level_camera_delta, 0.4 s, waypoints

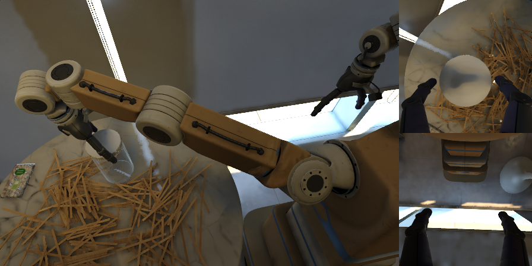R 418 562 510, 0 100 0, -98 0 -19, 126, tips 0 -74 146, 0 74 147. L -282 560 388, 19 97 15, 60 0 -80, 114, tips 0 66 146, 0 -65 146. Camera 728, -1 80 60, 100 1 0

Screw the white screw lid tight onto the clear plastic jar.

R500500500 L497484496506492501510t500505500i500495500
